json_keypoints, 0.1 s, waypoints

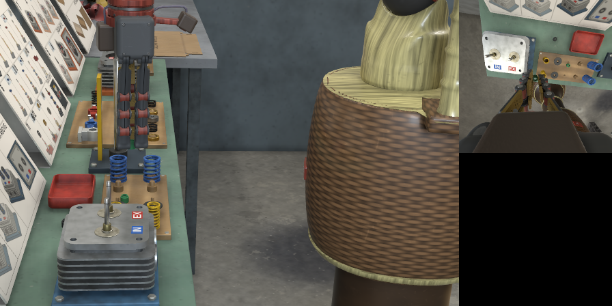R 467 382 181, 0 -1 -100, 38 -92 1, 11. Camera 225 1397 534, 9 -94 -34, -99 -11 5
{"arm": {"points": [466.8, 382.5, 301.4, 461.0, 395.8, 181.3, 472.8, 367.3, 181.5]}}

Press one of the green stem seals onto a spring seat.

{"arm": {"points": [466.4, 462.5, 299.9, 461.7, 475.9, 179.9, 473.1, 448.5, 180.0]}}
